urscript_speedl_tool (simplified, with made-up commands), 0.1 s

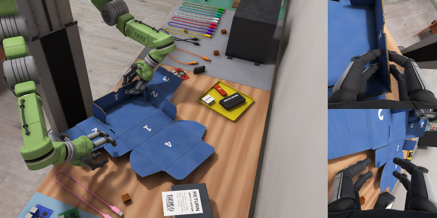R -176 811 584, 56 64 52, 44 -77 47, 50, tips 19 -33 147, 18 33 146, -18 34 147, -18 -33 147. L -130 832 909, -61 76 -24, -60 -24 76, 0, tips 19 8 146, 18 -4 144, -18 -6 145, -18 7 146. Base. Camera 891, 2 72 69, 100 -3 0

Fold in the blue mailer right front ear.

right: speedl(in_tool([0.012, -0.046, 0.085, 0.00, 0.00, 0.00]), a=5)
right: rq_move(153)
right: set_thumb([0.000, 0.000, 0.000])
right: set_index([0.000, 0.000, 0.000])
right: set_middle([0.000, 0.000, 0.000])
right: set_ring([0.000, 0.000, 0.000])
left: speedl(in_tool([0.000, 0.000, 0.000, 0.00, 0.00, 0.00]), a=5)
left: rq_move(255)
left: set_thumb([0.000, 0.000, 0.000])
left: set_index([0.000, 0.000, 0.000])
left: set_middle([0.000, 0.000, 0.000])
left: set_ring([0.000, 0.000, 0.000])
set_base([0.000, 0.000, 0.00])
